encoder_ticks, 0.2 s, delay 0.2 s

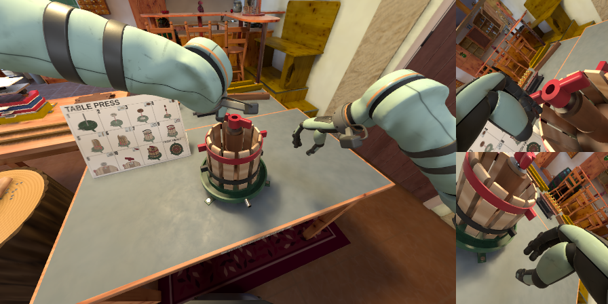R joints 59 63 -14 121 108 -111 61, 500 -219 221, 0 0 -100, 86 50 0, 23, tips 12 21 104, 20 57 105, 6 57 105. L joints 138 49 -101 110 93 -78 116, 545 8 285, 21 -1 -98, -98 6 -21, 0, tips 18 -37 68, 15 -40 104, 5 -37 63. Torso joints 158. Base. Head 0 32. Camera 197 -11 514, 70 0 -71, 0 -100 -1
2718,2761,1884,3420,3280,785,2746,23,12,21,104,20,57,105,6,57,105,3615,2610,896,3294,3109,1163,3371,0,18,-37,68,15,-40,104,5,-37,63,158,0,0,2048,2047,2413

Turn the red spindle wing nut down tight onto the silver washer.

2717,2761,1885,3419,3281,785,2744,23,12,22,104,20,58,106,6,57,105,3580,2518,911,3145,3113,1181,3307,0,18,-37,68,15,-40,105,5,-37,63,158,0,0,2048,2045,2413
